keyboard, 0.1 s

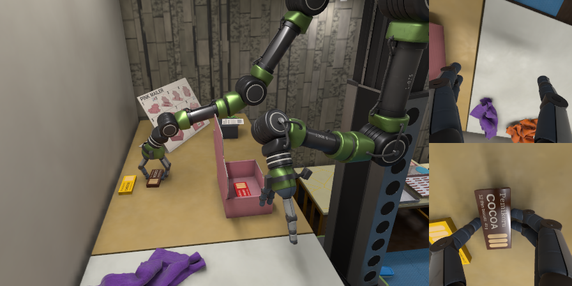R -259 628 1018, 1 100 1, 100 -1 0, 47, tips 0 -40 144, 12 25 145, -12 24 145. L 146 501 590, 0 100 0, 28 0 -96, 126, tips 0 75 146, 12 -74 146, -12 -74 147. Base. Camera 643, -2 43 90, 100 4 0

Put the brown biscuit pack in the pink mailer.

R> a1 r1 x15
